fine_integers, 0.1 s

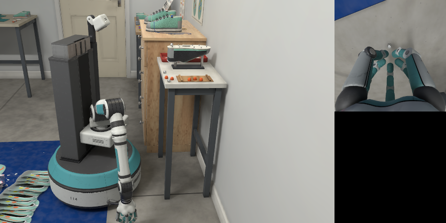R 365 -377 105, 0 0 -100, 77 64 0, 24, tips 0 -20 146, 19 -6 146, 12 16 146, -12 16 146, -18 -6 146. Camera 830 -1531 1379, -20 88 -43, 97 23 3
36507,-37707,10479,-13297,-28455,-79,2409,0,-2027,14628,1903,-613,14638,1160,1620,14643,-1175,1610,14638,-1846,-633,14621

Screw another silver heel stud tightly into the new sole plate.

36559,-37789,8786,-13327,-28507,-26,2420,0,-2038,14629,1940,-631,14649,1161,1636,14641,-1120,1623,14649,-1853,-647,14619
